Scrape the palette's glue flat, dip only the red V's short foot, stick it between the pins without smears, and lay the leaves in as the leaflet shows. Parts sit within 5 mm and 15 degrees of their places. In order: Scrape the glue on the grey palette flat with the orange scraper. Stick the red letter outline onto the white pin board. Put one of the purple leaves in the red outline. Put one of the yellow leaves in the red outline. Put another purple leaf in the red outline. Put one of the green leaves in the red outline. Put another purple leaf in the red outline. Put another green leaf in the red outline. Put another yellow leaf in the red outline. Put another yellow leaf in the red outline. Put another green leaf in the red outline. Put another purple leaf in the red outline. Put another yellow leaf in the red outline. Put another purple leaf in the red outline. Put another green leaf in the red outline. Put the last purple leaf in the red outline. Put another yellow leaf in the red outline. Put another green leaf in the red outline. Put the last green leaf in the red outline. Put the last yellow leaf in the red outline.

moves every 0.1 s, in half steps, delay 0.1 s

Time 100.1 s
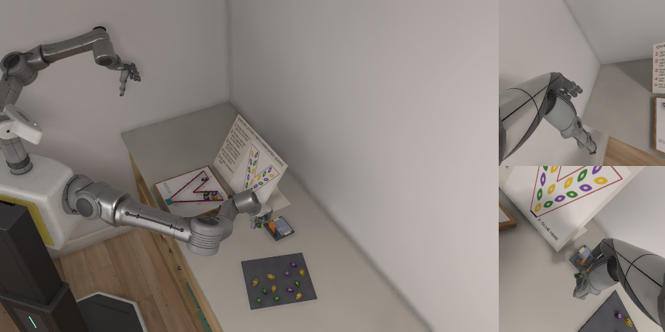C543 R511870555494599488564513576001t518539622i519564624m507547574r489545566e471780465 L378768654500600500472500404104t509510633i525388635m506387635r489387631e284730621

R419496569504460500500
R419498571504462498500
R419498573506462500500
R421498575506460500500
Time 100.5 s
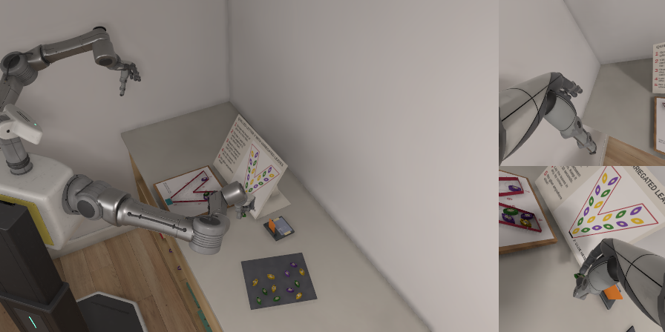C543 R495870570499599489541510591001t518539622i519564624m507547574r489545566e472786471 L378768654500600500472500404104t509510633i525388635m506387635r489387631e284730621

R421498575506460500500
R423500577506460500500
R425502579506462500500
R424502583506462502500
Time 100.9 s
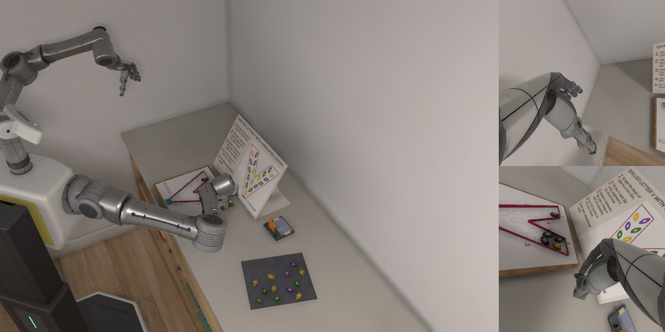C543 R479871586502600493513507599001t518539622i519564624m507547574r489545566e473794481 L378768654500600500472500404104t509510633i525388635m506387635r489387631e284730621

R424502585506462502500
R424504585504462502500
R426506587504462502500
R428506589506462504500
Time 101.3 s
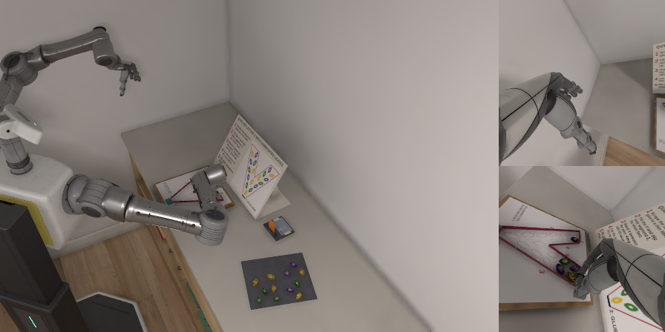C543 R463872603502600496485504599001t518539622i519564624m507547574r489545566e473803497 L378768654500600500472500404104t509510633i525388635m506387635r489387631e284730621

R434510589506464504500
R440512583506466504500
R453516565504474502500
R467516543502484502500
